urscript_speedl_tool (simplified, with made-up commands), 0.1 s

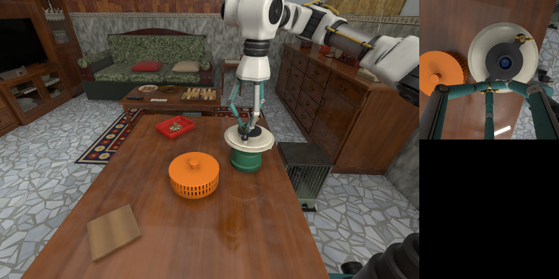R 110 289 498, 0 100 0, 93 1 -36, 8, tips 0 -8 199, 9 5 199, -11 7 200. Base. Camera 470, 0 56 83, 100 0 0

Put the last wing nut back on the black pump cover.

speedl(in_tool([0.001, 0.000, 0.016, 0.00, 0.00, 0.00]), a=5)
rq_move(255)
set_thumb([0.000, 0.000, 0.000])
set_index([0.000, 0.000, 0.000])
set_middle([0.000, 0.000, 0.000])
set_base([0.000, 0.000, 0.00])
